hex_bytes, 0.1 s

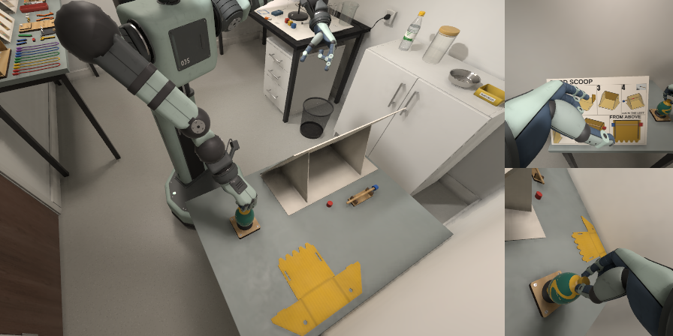R -10 577 318, -1 100 -1, 78 0 -62, 4, tips 12 27 104, 14 51 105, 6 37 54, -9 35 49. L 200 357 693, -44 70 -56, -78 1 62, 48, tips 12 2 105, 12 -81 105, 5 -36 62, -9 -33 55. Base. Camera 701, 1 79 62, 100 -2 0

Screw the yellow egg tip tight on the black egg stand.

8008008008068018B6FFF80080080080080080080080D7ED800800800800800800800800800644800800800800800800800800800800800800800800800
